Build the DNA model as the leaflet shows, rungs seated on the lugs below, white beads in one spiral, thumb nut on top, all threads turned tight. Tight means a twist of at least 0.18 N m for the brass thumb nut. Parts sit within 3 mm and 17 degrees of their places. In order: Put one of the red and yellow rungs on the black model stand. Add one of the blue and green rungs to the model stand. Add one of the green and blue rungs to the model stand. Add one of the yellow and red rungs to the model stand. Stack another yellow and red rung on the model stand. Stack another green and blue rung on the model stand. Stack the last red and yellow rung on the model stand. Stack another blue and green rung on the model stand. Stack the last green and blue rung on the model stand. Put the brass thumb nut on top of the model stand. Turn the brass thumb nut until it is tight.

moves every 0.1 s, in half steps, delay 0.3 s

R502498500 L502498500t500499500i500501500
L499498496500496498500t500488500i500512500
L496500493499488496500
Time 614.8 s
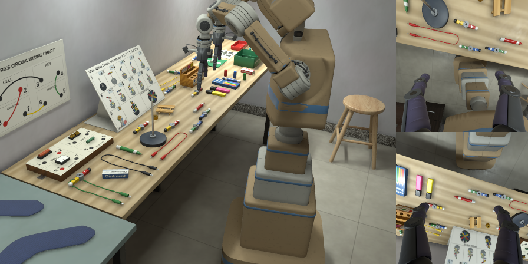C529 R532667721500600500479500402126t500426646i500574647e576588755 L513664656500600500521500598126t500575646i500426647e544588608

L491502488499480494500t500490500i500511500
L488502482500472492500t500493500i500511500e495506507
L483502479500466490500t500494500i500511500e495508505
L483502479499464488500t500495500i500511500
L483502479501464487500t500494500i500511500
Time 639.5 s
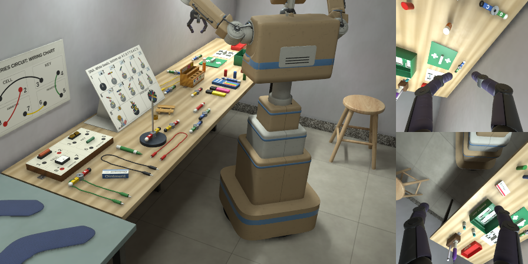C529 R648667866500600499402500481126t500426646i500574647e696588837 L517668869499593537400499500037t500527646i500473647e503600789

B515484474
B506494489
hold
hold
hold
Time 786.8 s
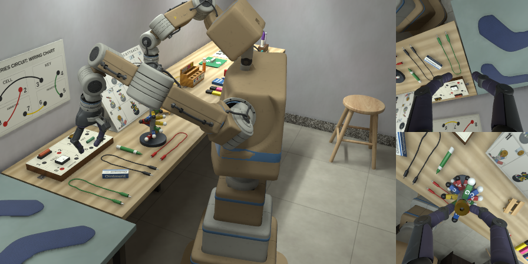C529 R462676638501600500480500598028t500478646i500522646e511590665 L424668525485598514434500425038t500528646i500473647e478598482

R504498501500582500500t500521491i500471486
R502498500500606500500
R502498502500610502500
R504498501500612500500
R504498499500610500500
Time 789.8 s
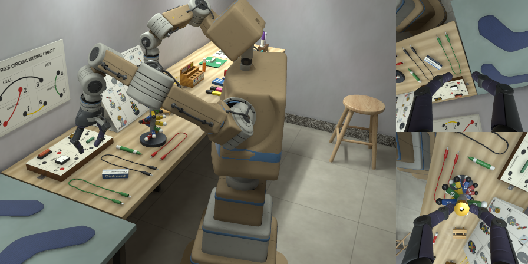C529 R462676638500600500401500515028t500477646i500521646e506597670 L424668525485598514434500425038t500528646i500473647e478598482

R502498500500456500500t500499500i500502500e504492491
R502498500500416500500t500499500
R504496501498396500500t500499500
R504498501498392500500i500501500e508484490
R502498502500392500500
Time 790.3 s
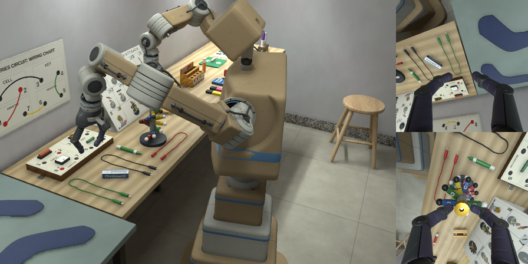C529 R462677638500600500400500506033t500475646i500524646e507596669 L424668525485598514434500425038t500528646i500473647e478598482

R502498502500392500500
R502498502500390500500
R504498501500392500500
R504498499500392502500
R502498500498392500500e501498494
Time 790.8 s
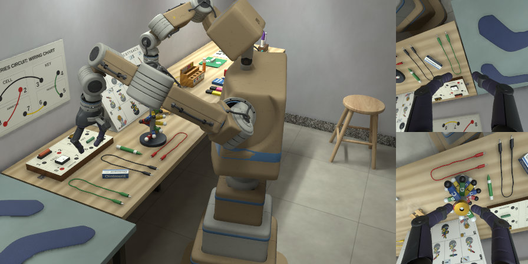C529 R462676638500600500437500423035t500474646i500526646e509592667 L424668525485598514434500425038t500528646i500473647e478598482

R502496502498390500500e498504498
R502498502500390500500e494506501
R502498502500392502500
R502498502500390500500e495502497
R504498501500390500500
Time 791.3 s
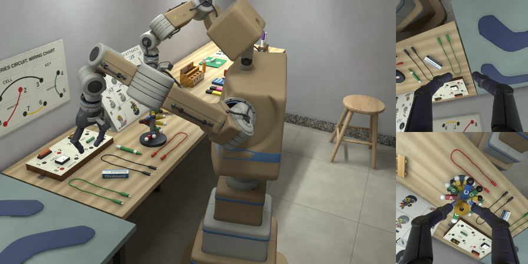C529 R462676638500600499527499404035t500474646i500526646e511590666 L424668525485598514434500425038t500528646i500473647e478599482

R504498499500390500500e495504497
R502498502500390502500
R502498502500390500500e494508501
R502496502500392500500
R504498499500390500500e496506499
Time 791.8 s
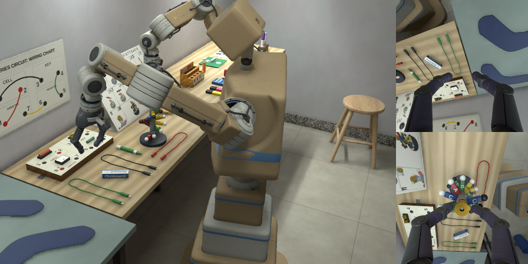C529 R462677638500600500597500477035t500474646i500526646e511590665 L424668525485598514434500425038t500528646i500473647e478598482

R504498501500390502500
R504498501500390500500e496502499
R502496502500390500500
R502498502500392500500t500506500i500495500e494506499
R502498502500390500500t500502500i500498500
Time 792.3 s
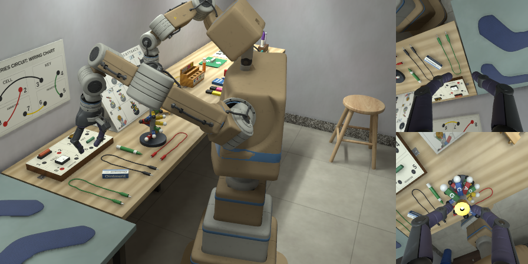C529 R462677638500600500581500559035t500474646i500526646e511590665 L424668525485598514434500425038t500528646i500473647e478599482

R502498502498398500500t500508498i500488497e494506501
R502498502500434500500t500505500i500496500
R504498501500474500500t500501500i500500501
Rt500508497i500488496
R502498502t500516493i500475490
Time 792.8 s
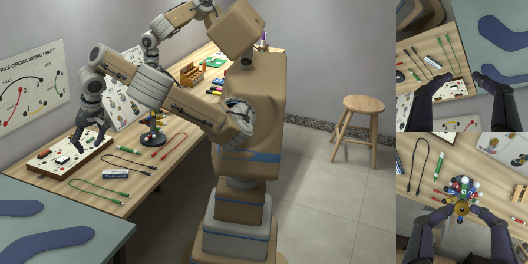C529 R462676638500600500499500600028t500478646i500522646e511590665 L424668525485598514434500425038t500528646i500473647e478598482

Rt500520491i500470486
R502498502500506500500
R502498502500542500500t500520492i500471487
R502498502500582500500
R502498502500604502500
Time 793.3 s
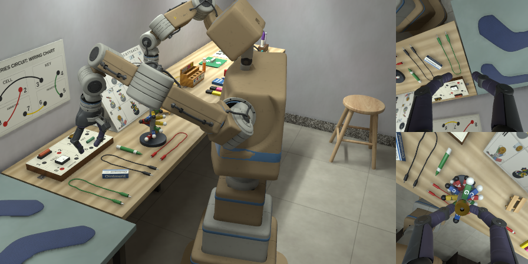C529 R462676638500600500488500599024t500480645i500520646e510590665 L424668525485598514434500425038t500528646i500473647e478598482

R502498502500610502500
R502498502500610500500
R502498502500610500500
R502498500500610500500e492510502
R502498500500608500500e498504498
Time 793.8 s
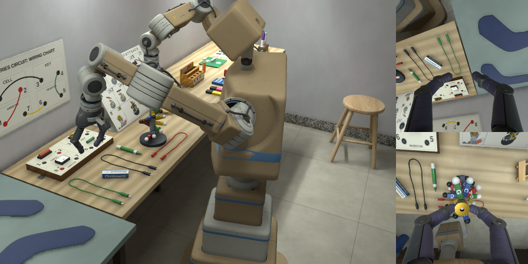C529 R462677638500600500552500586023t500480645i500520646e509593668 L424668525485598514434500425038t500528646i500473647e478598482

R504498501500610500500e499500496
R502498502500608500500e498502498
R502498502500610500500e497500497
R504498499500610500500
R504498499500608500500e499502496
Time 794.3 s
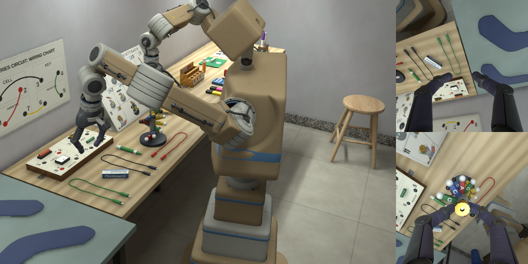C529 R462677638500600500600500506023t500480645i500520646e507595669 L424668525485598514434500425038t500528646i500473647e478599482

R502498502500610500500e499500496
R502498500500610500500
R502498500500612500500e495502497
R502498500500610500500
R504498499500608500500e501498496
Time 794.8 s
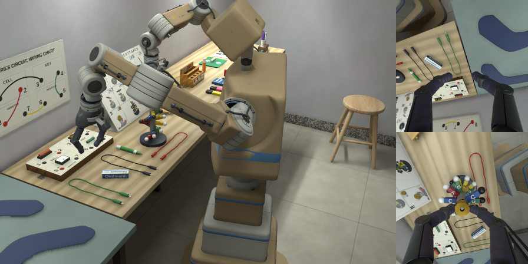C529 R462677638500600500562500422023t500480645i500520646e508595669 L424668525485598514434500425038t500528646i500473647e478599482

R502498500500610500500
R502498500500610500500e501498496
R502498500500610500500
R502498500500610500500e500500498
R502498502500610500500
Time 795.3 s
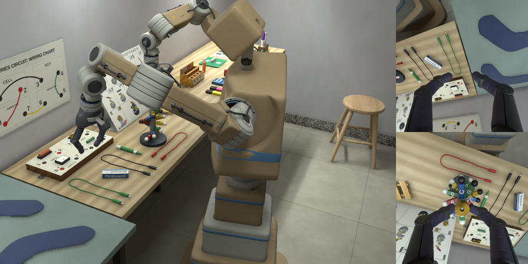C529 R462677638500600500470500405023t500480645i500520646e507595669 L424668525485598514434500425038t500528646i500473647e478599482

R502498502500608502500t500516494i500478491e502498498
R502498500500610502500t500505499i500492498
R502498500500602500500t500499500i500501500e494508501
R502498502498568500500t500497500i500503500
R504498501500528500500t500497500i500503500
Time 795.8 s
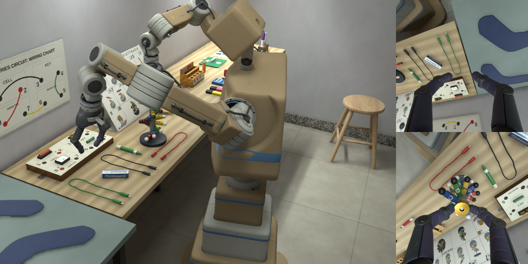C529 R462677638500600500405500470023t500480645i500520646e507595669 L424668525485598514434500425038t500528646i500473647e478599482

hold
R504498499i500502500
R502498502500492500500t500499500i500502500
R502498502500454500500t500498500i500502500
R502498500498412500500e506488490
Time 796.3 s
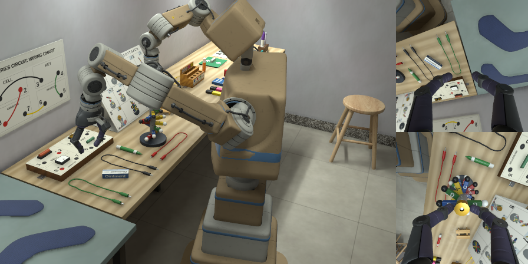C529 R462677638500600500402500519031t500476646i500523646e507596670 L424668525485598514434500425038t500528646i500473647e478599482

R504498499498388500500
R504498501500384500500i500501500
R504498501500380502500
R502498502500380500500e509482484
R502498502500382500500
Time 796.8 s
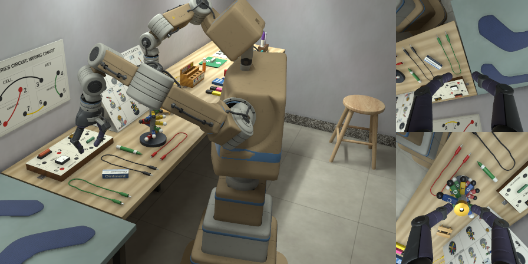C529 R462677638500600500408500460035t500474646i500525646e508593668 L424668525485598514434500425038t500528646i500473647e478599482

R502496502500386500500
R504498501500382500500e499500496
R502498502500380500500
R502498502500382500500e498504498
R502496502500384502500
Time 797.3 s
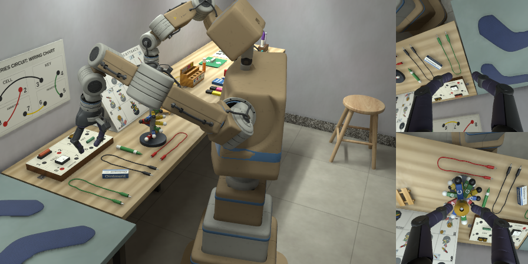C529 R462677638500600500478500403036t500474646i500526646e510590665 L424668525485598514434500425038t500528646i500473647e478598482

R504498499498382500500e496506501
R504498499500384500500
R502498502500382500500e492508502
R502496502500382502500
R502498502500382500500e494506501
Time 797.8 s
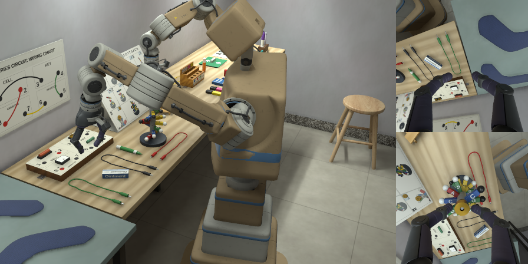C529 R462677638500600500573500431036t500474646i500526646e511590665 L424668525485598514434500425038t500528646i500473647e478599482

R504498501500382500500
R502498502500382500500e495504497
R502498502500382502500e496504499
R502498500500384500500
R504498501500382500500t500506500i500495500e496504499
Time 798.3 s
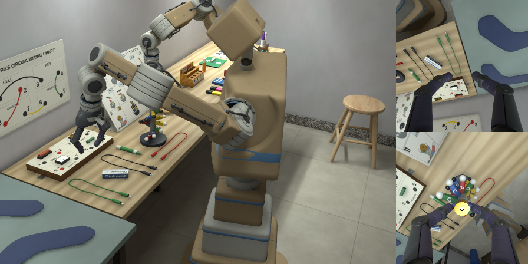C529 R462677638500600500596500528036t500474646i500526646e511590665 L424668525485598514434500425038t500528646i500473647e478599482

R504498501500384500500t500502500i500498500
R502498502498390500500t500508498i500488497e494506501
R502498502500428500500t500505500i500496500
Rt500499500i500501500
Rt500507498i500489497
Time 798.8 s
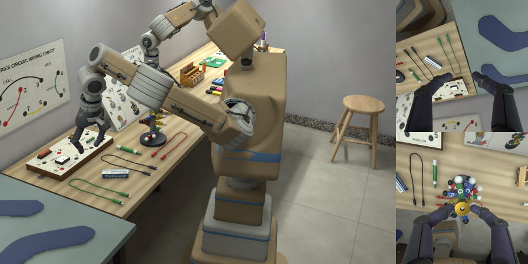C529 R462677638500600500525500597030t500477646i500523646e511590665 L424668525485598514434500425038t500528646i500473647e478599482

Rt500515494i500476491
Rt500520491i500470486
Ri500471487
R502496500500524500500t500520492i500471487
R502498500500568500500
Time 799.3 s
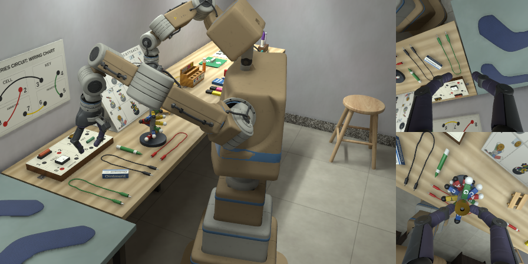C529 R462677638500600500493500600024t500480645i500520646e511590665 L424668525485598514434500425038t500528646i500473647e478599482

R502498500500602502500
R502498500500616502500
R502498500498618500500
R502498502498616500500
R502498502500616500500e492510500
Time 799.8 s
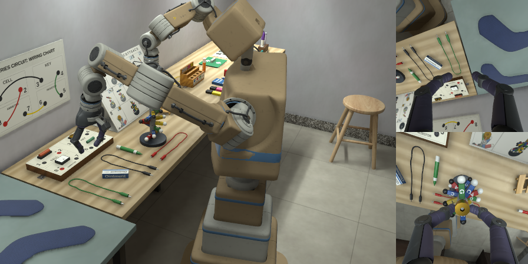C529 R462677638500600500533500594023t500480645i500520645e509592667 L424668525485598514434500425038t500528646i500473647e478599482

R502498500500616500500
R502498500500616500500e497500495
R502498502500616500500
R502498502500618500500e498498492
R502498500500618500500
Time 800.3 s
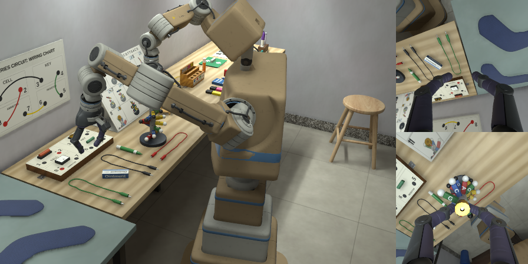C529 R462677638500600500600500510023t500481645i500520646e507595669 L424668525485598514434500425038t500528646i500473647e478599482

R502498500500616500500e497500495
R502498500500616500500
R504498499500616500500e499498496
R502498500498618500500
R502498500500616500500e499500496
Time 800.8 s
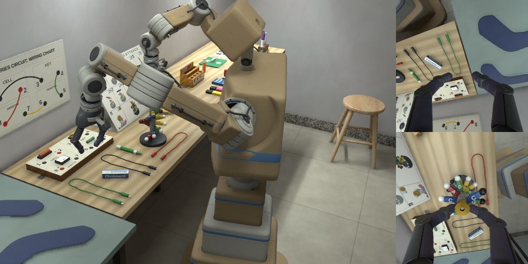C529 R462677638500600500559500420023t500480645i500520646e507595669 L424668525485598514434500425038t500528646i500473647e478598482

R502498502500618500500e497502497
R502498500500618500500e499498496
R502498500500618500500e498502498
R502498500500616500500e501498496
R502498500500618500500
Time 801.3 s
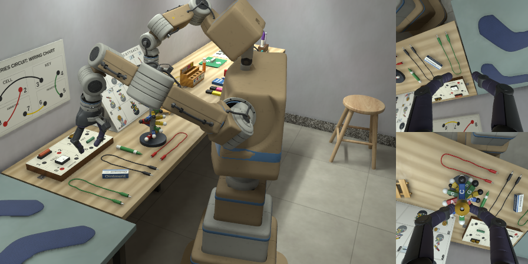C529 R462677638500600500471500404023t500480645i500520646e507595669 L424668525485598514434500425038t500528646i500473647e478599482

R504498499500616500500t500511496i500485494e498504500
R502498500500616500500t500501500i500500501e498504500
R502498500500592500500t500498500i500502500
R502498500500552502500t500496500i500504500
hold
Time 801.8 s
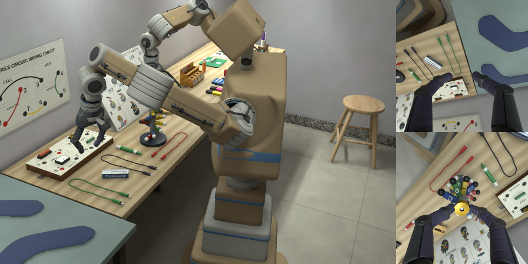C529 R462677638500600500403500476023t500480645i500520646e507596669 L424668525485598514434500425038t500528646i500473647e478599482

Ri500502500
Rt500499500i500501500
Rt500499500i500502500
R504498501500492500500t500499500
R504496501500456500500t500499500
R504496501500416500500
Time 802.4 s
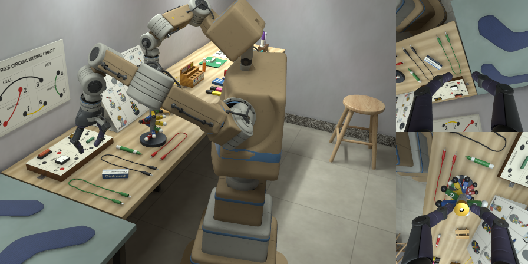C529 R462677638500600500402500518033t500475646i500524646e507596669 L424668525485598514434500425038t500528646i500473647e478599482

R504496501500394500500e508484488
R504498501500388500500
R502498502500388500500
R502498502500388500500e507486484
R502498502500390500500
